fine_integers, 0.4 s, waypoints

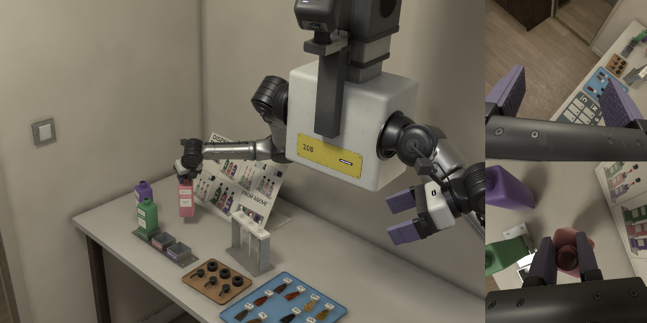R -23 -701 210, -16 -49 -86, -95 31 0, 27. L 389 354 687, 43 -75 -51, -86 -51 3, 94. Base. Camera 1307 767 1313, -66 -59 -46, -67 75 1
-2335,-70100,21009,15732,-21575,4357,2650,38921,35396,68712,20605,-11434,11498,9400,0,0,0

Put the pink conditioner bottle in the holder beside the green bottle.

7045,-65498,22465,10021,-24262,2816,2264,38926,35386,68693,20600,-11430,11502,9400,0,5,-3
